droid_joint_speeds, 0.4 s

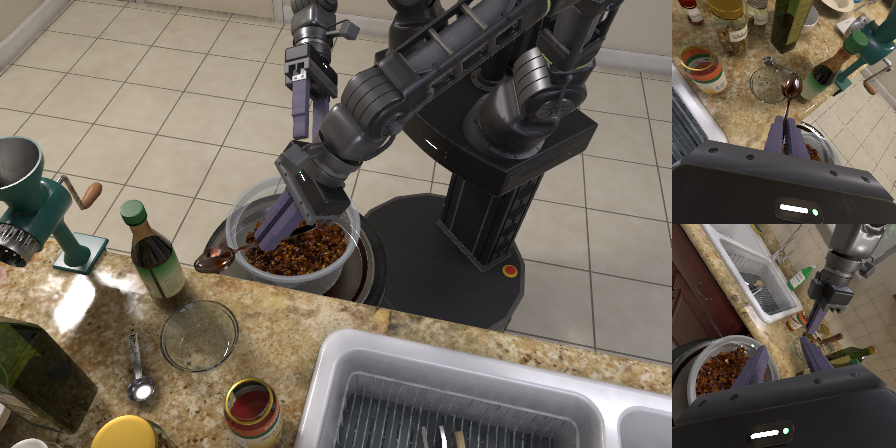R joints 50 28 76 135 -8 -7 72, 482 83 189, 50 77 -39, 54 8 84, 56. L joints -27 14 -30 102 -2 30 172, 632 215 174, 57 -15 -81, -9 -99 12, 8. Torso joints 572. Camera 794 661 810, -32 -52 -79, -85 53 0

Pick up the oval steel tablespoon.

[-1.48, 0.17, -1.16, -0.02, 0.42, -1.17, -0.65, 0.61, -0.06, 0.00, -0.07, 0.00, 0.02, 0.00, 0.01, 1.00, 0.000]
